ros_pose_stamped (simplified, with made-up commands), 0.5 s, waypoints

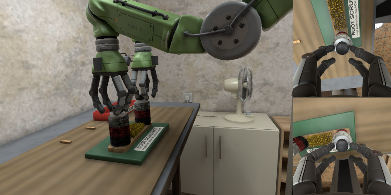R 400 -52 148, 0 0 -100, -14 -99 0, 35, tips 19 -25 147, 18 26 147, -18 25 147, -18 -25 146. L 422 143 147, 0 0 -100, -98 21 0, 36, tips 18 26 146, 18 -25 147, -18 -25 147, -18 25 147. Base. Camera 151 604 267, 34 -92 -18, -94 -34 -6
right_pose: {position: {x: 0.4000, y: -0.0516, z: 0.1476}, orientation: {x: -0.998, y: 0.068, z: 0.000, w: 0.002}}
right_gripper: {position: 0.0349}
right_thumb: {thumb_x: 0.0187, thumb_y: -0.0251, thumb_z: 0.1466}
right_index: {index_x: 0.0184, index_y: 0.0258, index_z: 0.1465}
right_middle: {middle_x: -0.0184, middle_y: 0.0251, middle_z: 0.1466}
right_ring: {ring_x: -0.0184, ring_y: -0.0253, ring_z: 0.1464}
left_pose: {position: {x: 0.4216, y: 0.1431, z: 0.1471}, orientation: {x: 0.629, y: -0.777, z: 0.000, w: 0.001}}
left_gripper: {position: 0.0355}
left_thumb: {thumb_x: 0.0180, thumb_y: 0.0261, thumb_z: 0.1461}
left_index: {index_x: 0.0184, index_y: -0.0255, index_z: 0.1465}
left_middle: {middle_x: -0.0184, middle_y: -0.0250, middle_z: 0.1465}
left_ring: {ring_x: -0.0184, ring_y: 0.0253, ring_z: 0.1469}
base: {forward: 0.0000, left: 0.0000, turn_left: 0.000}

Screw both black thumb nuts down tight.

right_pose: {position: {x: 0.4031, y: -0.0641, z: 0.1469}, orientation: {x: -0.953, y: -0.302, z: -0.002, w: -0.001}}
right_gripper: {position: 0.0350}
right_thumb: {thumb_x: 0.0187, thumb_y: -0.0250, thumb_z: 0.1467}
right_index: {index_x: 0.0184, index_y: 0.0259, index_z: 0.1468}
right_middle: {middle_x: -0.0184, middle_y: 0.0246, middle_z: 0.1466}
right_ring: {ring_x: -0.0184, ring_y: -0.0246, ring_z: 0.1467}
left_pose: {position: {x: 0.4088, y: 0.1410, z: 0.1475}, orientation: {x: 0.868, y: -0.497, z: 0.000, w: 0.000}}
left_gripper: {position: 0.0352}
left_thumb: {thumb_x: 0.0180, thumb_y: 0.0259, thumb_z: 0.1461}
left_index: {index_x: 0.0184, index_y: -0.0252, index_z: 0.1462}
left_middle: {middle_x: -0.0184, middle_y: -0.0253, middle_z: 0.1466}
left_ring: {ring_x: -0.0184, ring_y: 0.0245, ring_z: 0.1461}
base: {forward: 0.0001, left: 0.0000, turn_left: 0.000}
